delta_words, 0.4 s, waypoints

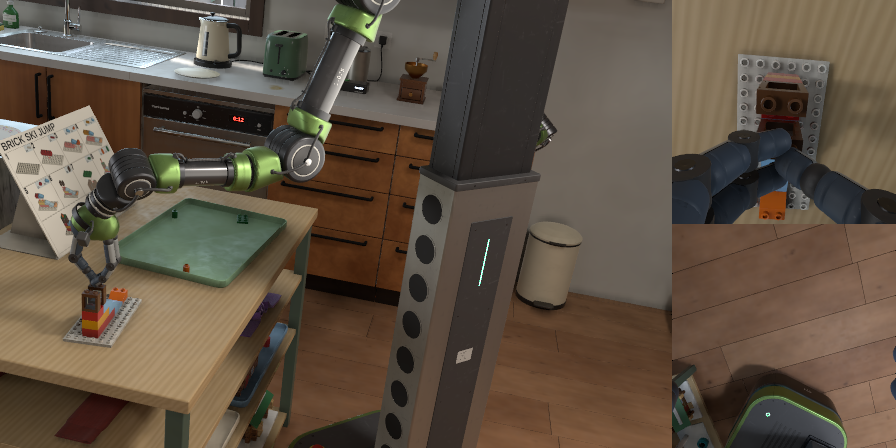R 610 716 2171, 3 100 6, 92 0 -39, 126, tips 0 -75 146, 12 74 147, -12 74 147. L -395 693 1294, -1 100 0, -100 -1 8, 0, tips 0 3 143, 12 -5 145, -12 -4 146. Base. Camera 814, 4 38 93, 99 -12 0

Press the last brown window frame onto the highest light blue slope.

R left 1 up 1 tipaway 0 L right 1 up 4 away 1 tipaway 0t500496498i500505498m500505498 B500500500
